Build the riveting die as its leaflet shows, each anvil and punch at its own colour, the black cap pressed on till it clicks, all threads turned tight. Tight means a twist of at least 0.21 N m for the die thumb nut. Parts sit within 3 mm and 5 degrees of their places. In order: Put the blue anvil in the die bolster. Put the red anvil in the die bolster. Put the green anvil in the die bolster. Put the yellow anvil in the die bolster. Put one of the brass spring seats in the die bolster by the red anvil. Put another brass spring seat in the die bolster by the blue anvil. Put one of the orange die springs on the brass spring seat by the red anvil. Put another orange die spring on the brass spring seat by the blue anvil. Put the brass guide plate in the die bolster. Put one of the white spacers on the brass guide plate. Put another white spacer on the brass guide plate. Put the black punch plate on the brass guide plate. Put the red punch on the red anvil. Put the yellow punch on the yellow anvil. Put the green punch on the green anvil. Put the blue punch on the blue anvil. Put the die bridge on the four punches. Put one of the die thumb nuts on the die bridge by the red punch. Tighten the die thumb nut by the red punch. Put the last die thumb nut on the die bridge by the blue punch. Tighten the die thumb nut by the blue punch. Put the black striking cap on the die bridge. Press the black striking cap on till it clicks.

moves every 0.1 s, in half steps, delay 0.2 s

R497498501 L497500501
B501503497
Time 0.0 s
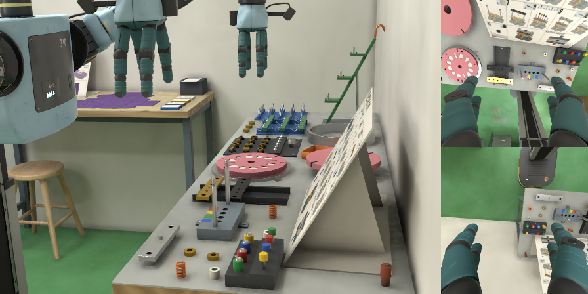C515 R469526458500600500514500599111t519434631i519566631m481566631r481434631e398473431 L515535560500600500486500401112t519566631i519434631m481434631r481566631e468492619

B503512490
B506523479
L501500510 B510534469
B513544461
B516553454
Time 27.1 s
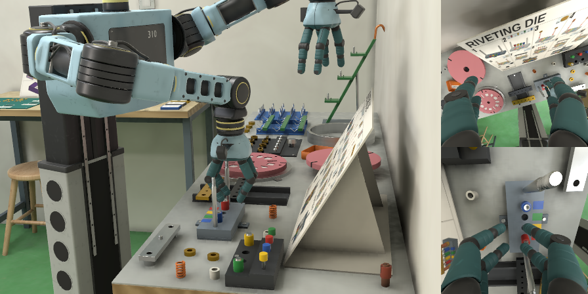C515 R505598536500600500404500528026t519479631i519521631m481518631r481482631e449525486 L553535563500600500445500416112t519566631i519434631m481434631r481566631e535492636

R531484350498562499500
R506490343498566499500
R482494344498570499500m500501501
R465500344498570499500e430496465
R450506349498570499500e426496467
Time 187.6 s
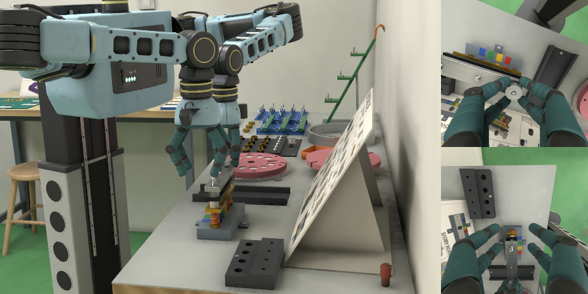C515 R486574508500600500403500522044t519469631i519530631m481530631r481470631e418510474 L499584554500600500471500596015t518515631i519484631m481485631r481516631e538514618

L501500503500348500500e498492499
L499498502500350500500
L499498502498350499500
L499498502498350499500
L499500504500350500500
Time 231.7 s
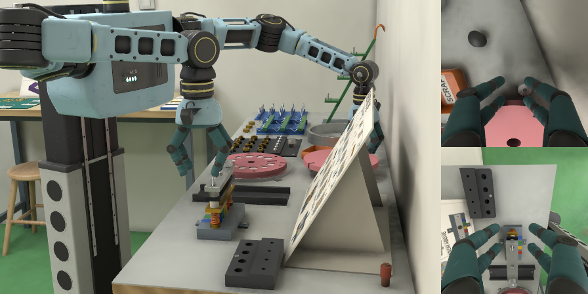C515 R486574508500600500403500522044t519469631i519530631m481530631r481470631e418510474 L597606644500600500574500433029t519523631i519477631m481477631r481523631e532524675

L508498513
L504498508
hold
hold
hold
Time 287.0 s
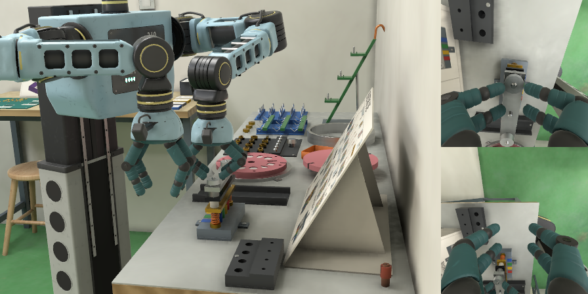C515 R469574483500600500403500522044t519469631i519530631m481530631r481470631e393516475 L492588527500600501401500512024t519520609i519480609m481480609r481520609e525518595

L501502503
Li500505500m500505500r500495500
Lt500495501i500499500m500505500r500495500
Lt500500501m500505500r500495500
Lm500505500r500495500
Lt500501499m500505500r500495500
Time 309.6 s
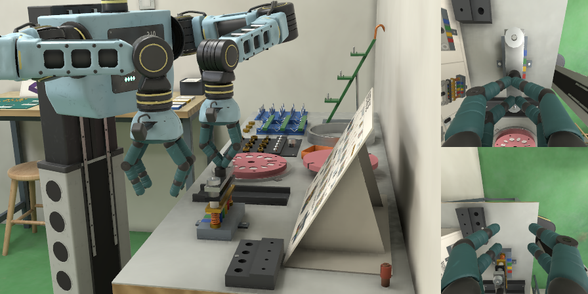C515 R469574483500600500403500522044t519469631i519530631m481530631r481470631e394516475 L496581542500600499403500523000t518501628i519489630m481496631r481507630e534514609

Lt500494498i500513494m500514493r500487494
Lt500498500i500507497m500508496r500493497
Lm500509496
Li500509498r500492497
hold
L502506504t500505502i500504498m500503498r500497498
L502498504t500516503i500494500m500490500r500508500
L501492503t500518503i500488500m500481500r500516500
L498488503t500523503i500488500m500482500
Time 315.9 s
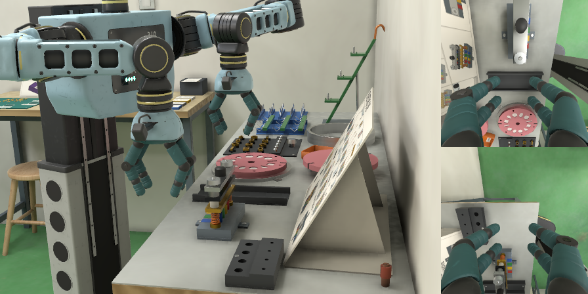C515 R470574483500600500403500522044t519469631i519530631m481530631r481470631e393516475 L505568564500600500403500523045t518531631i519470631m481470631r481531631e540509632

hold
hold
hold
hold
hold
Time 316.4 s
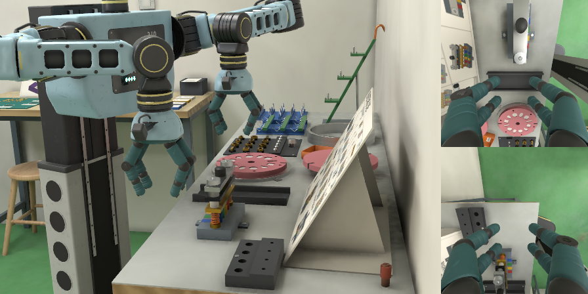C515 R470574483500600500403500522044t519469631i519530631m481530631r481470631e393516475 L505569564500600500403500523045t518531631i519470631m481470631r481531631e540509632

done
